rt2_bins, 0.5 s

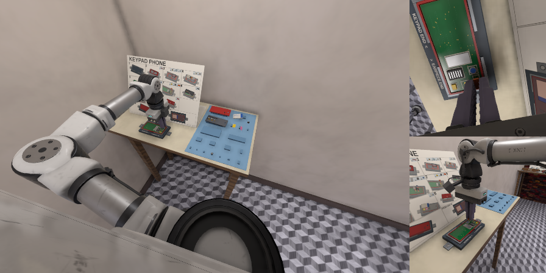R 662 355 36, 1 1 -100, 100 -8 1, 6. Camera 244 20 531, 62 17 -77, 27 -96 0

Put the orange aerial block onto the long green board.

0 128 128 123 128 128 128 239
